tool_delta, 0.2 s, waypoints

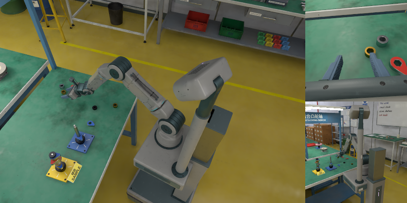R -511 1162 955, -81 54 21, 25 0 97, 57. Base. Camera 1221, 4 79 62, 100 -6 0

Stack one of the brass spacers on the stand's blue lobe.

R506514506504500497500 B500500500
